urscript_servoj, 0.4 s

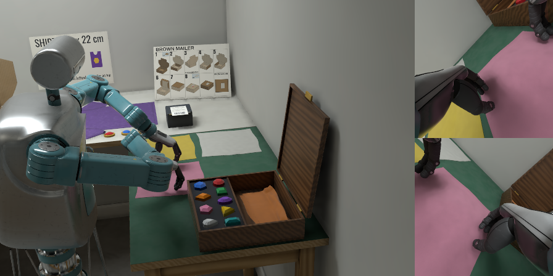R joints 82 -3 -97 103 36 -101 107, 412 90 26, 2 0 -100, 100 -5 2, 29, tips 15 25 124, 21 68 125, 4 69 125. L joints 71 77 -85 136 33 -62 70, 424 283 26, 1 0 -100, -100 5 -1, 29, tips 15 -25 124, 21 -69 125, 4 -69 125. Torso joints 268. Base. Camera 342 -1460 899, 13 90 -41, 99 -16 -5
servoj([1.4312, -0.0603, -1.6862, 1.7954, 0.6299, -1.7646, 1.8732]) # right
rq_move(178) # right
set_thumb([0.015, 0.025, 0.124]) # right
set_index([0.021, 0.068, 0.125]) # right
set_middle([0.004, 0.069, 0.125]) # right
servoj([1.2386, 1.3451, -1.4879, 2.3752, 0.5778, -1.0780, 1.2291]) # left
rq_move(178) # left
set_thumb([0.015, -0.025, 0.124]) # left
set_index([0.021, -0.069, 0.125]) # left
set_middle([0.004, -0.069, 0.125]) # left
set_torso([0.268])
set_base([0.000, 0.000, 0.0000])

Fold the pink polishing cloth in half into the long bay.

servoj([1.3821, -0.0573, -1.6782, 1.7809, 0.5805, -1.7662, 1.8491]) # right
rq_move(177) # right
servoj([1.2142, 1.3354, -1.5010, 2.3575, 0.5403, -1.0594, 1.2441]) # left
set_base([0.000, 0.000, 0.0001])
